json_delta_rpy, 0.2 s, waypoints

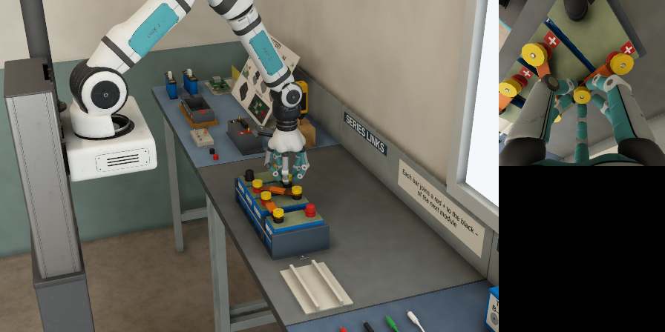R 558 73 970, 0 0 -100, 99 -13 0, 34, tips 0 -25 147, 24 -8 147, 15 20 147, -15 21 146, -24 -8 146. Base. Camera -42 -1555 1858, 26 86 -44, 95 -30 -3

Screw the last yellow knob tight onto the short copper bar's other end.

{"arm": {"position": {"x": -0.1, "y": 0.0, "z": 0.0}, "rotation": {"roll": 0.0, "pitch": 0.1, "yaw": 26.5}, "grip": 0.21, "thumb": {"thumb_x": 0.0, "thumb_y": -0.8, "thumb_z": -0.6}, "index": {"index_x": -0.1, "index_y": 0.1, "index_z": 0.0}, "middle": {"middle_x": -0.6, "middle_y": -0.2, "middle_z": -0.5}, "ring": {"ring_x": 0.2, "ring_y": -0.3, "ring_z": -0.1}, "little": {"little_x": 0.3, "little_y": 0.0, "little_z": 0.0}}}
